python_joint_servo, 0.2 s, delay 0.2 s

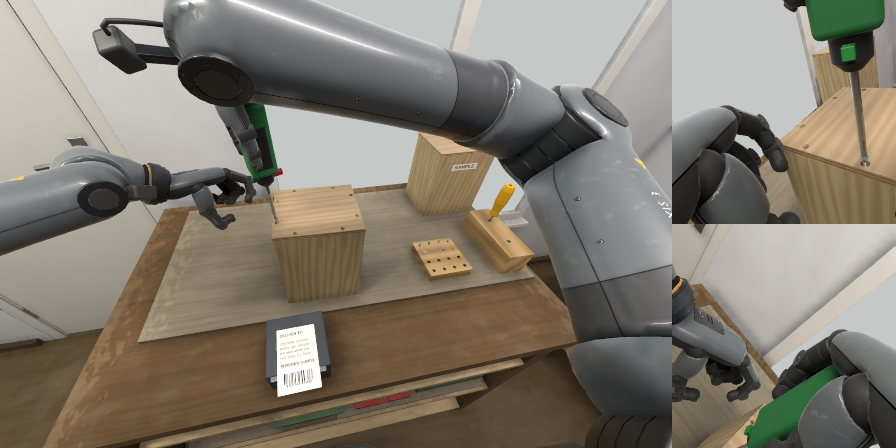R joints 97 41 -54 114 73 -99 71, 492 70 401, 4 -6 -100, 95 30 2, 35, tips 15 22 123, 26 73 125, 6 75 124, -15 74 121. L joints 60 92 -54 128 105 -31 20, 537 126 254, -2 -46 -89, -82 52 -25, 20, tips 17 -21 108, 26 -72 109, 6 -44 75, -13 -40 67. Torso joints 634. Base. Head -8 43. Camera 131 -11 574, 73 -10 -68, -14 -99 0
right.servo_j([1.692, 0.709, -0.934, 1.981, 1.270, -1.732, 1.234])
right.gripper.move(0.035)
right.move_thumb(0.015, 0.022, 0.123)
right.move_index(0.026, 0.073, 0.125)
right.move_middle(0.006, 0.075, 0.124)
right.move_ring(-0.015, 0.074, 0.121)
left.servo_j([1.052, 1.601, -0.945, 2.230, 1.834, -0.541, 0.356])
left.gripper.move(0.020)
left.move_thumb(0.017, -0.021, 0.108)
left.move_index(0.026, -0.072, 0.109)
left.move_middle(0.006, -0.044, 0.075)
left.move_ring(-0.013, -0.040, 0.067)
torso.move(0.634)
base.move(0.000, 0.000, 0.000)
head.move(-0.137, 0.749)

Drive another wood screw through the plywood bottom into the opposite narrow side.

right.servo_j([1.733, 0.697, -0.904, 1.938, 1.313, -1.770, 1.223])
right.gripper.move(0.021)
right.move_thumb(0.023, 0.068, 0.102)
right.move_index(0.024, 0.044, 0.115)
right.move_middle(0.006, 0.058, 0.119)
right.move_ring(-0.015, 0.067, 0.120)
left.servo_j([1.052, 1.607, -0.944, 2.237, 1.835, -0.539, 0.358])
left.move_index(0.026, -0.071, 0.109)
left.move_ring(-0.013, -0.040, 0.066)
